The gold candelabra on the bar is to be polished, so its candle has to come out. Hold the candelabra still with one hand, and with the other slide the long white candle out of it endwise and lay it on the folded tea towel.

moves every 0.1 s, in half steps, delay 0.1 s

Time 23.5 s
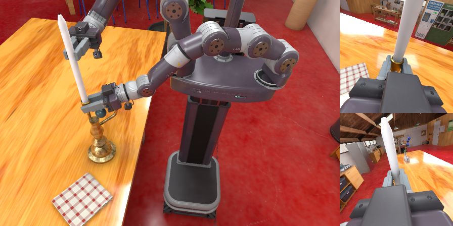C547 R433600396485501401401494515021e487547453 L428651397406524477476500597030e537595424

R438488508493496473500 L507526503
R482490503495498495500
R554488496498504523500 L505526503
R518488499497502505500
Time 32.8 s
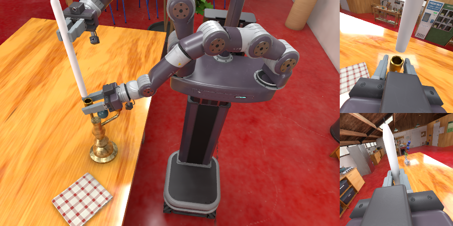C547 R429585396487500401401501513020e494544453 L429651397406526477476500597044e537595424

R503502483500502502500 L506492501
R495502464500506498500 L504490501
R479504443497514493500 L513490504
R464504428493522487500 L528488507
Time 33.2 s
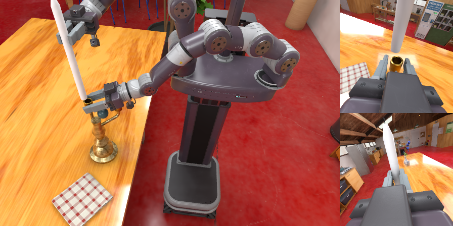C547 R429586393485500401401501515020e493544451 L430650397406526477476500597044e538593424

R456510429492528481500 L549482511
R454520440494528477500 L564476514
R458530451495528474500 L571468519
R460540459495528472500 L573464519
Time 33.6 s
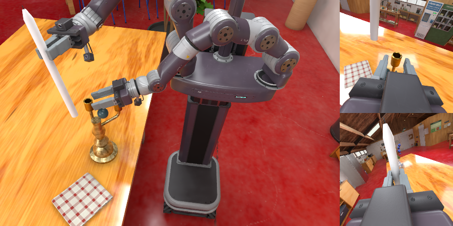C547 R418589376465498406407517534020e489546444 L441646400406526477476500597044e545580426

R461548465496526470500 L574464504500500498500
R463554466500524467500 L573466486502498498500
R466560470500522467500 L576476461505496495500
R470564473500522469500 L580488440507494493540
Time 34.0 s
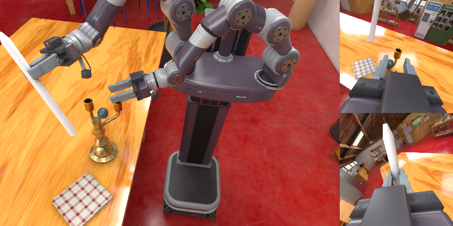C547 R410599369450504413419535548020e485549439 L455639400407527476475500597044e552571426

R475568474502522469500 L582498427508490488540
R479572477504522467500 L583508423510486486540
R482572483504522467500 L585514423510482486511
R487572484502522467500 L585514425510478486500
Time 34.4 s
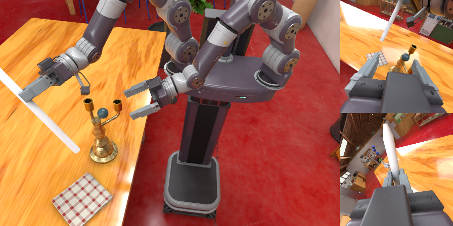C547 R403614362440518422439552560020e480553432 L472638385411535472469496595093e563564420

R489574486502522467500 L586512429509476484500
R491576487502520467500 L590512428509474484500
R498574490502520467500 L592510429509472484500
R502574489504520467500 L595510433509470484500
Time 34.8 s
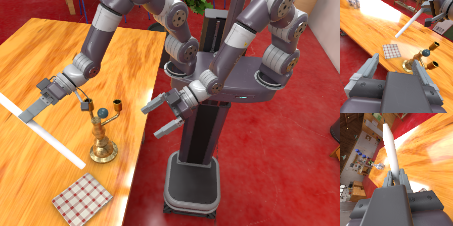C547 R400633358435537434466564569020e476560422 L493642367423549459450494587094e573558415

R508576486504520467500 L596506437508470486500
R513578485504518467500 L598506438508470486500
R519582482506514466500 L600504438508470488500
R524586479508510466500 L602500440506470489500
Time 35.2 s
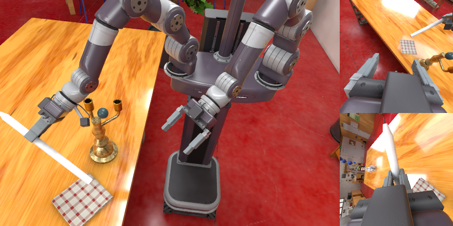C547 R401648355437553443490567573020e473565417 L511644355436558449435495576094e579556413

R532588476512508465500 L603496442504472489500
R534588475514506467500 L602494446502474491500
R536586477514504467500 L593492452501476494500
R537582481516506466500 L578492461499480494500
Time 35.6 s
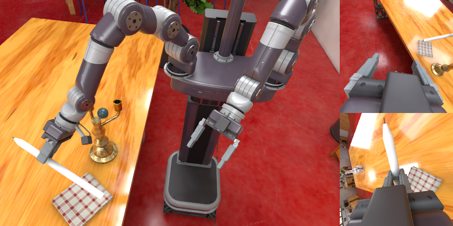C547 R407671348452574454515559579020e469577406 L534643341453564439420497559094e588553411

R534576487516508468500 L559492470497486496500
R531572492517510470500 L541494480498490498500
R529566494517512470500 L523496492
R524560499517514470500 L510498498
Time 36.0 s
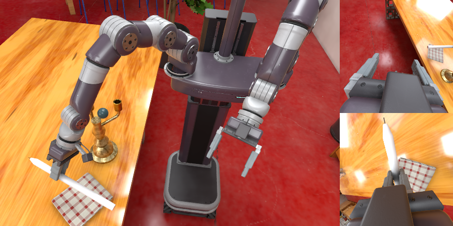C547 R414688345469589468533542584020e466589399 L545642335460564435415499552094e591552411

R519554504519518472500
R516546507517520474500
R512536510516518479500
R506528511515516483500
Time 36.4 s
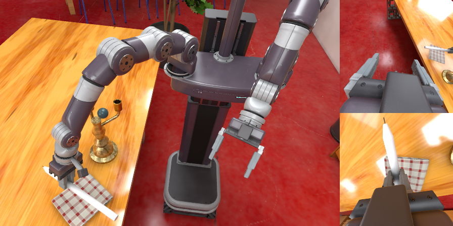C547 R418700346485598484552521583020e463602395 L545642334460564434414500552094e591552411

R504518509510514488500
R503510506507510493500
R503502504
R503498504500502498500
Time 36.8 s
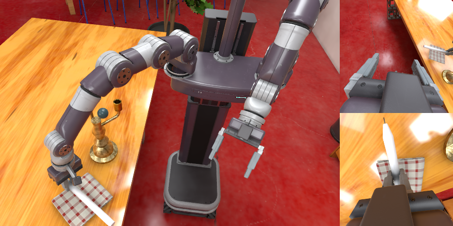C547 R418704347492599492560511579020e462608394 L545642334460564434414500552094e591552411

hold
hold
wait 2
R500496502 L503498504
L503498506
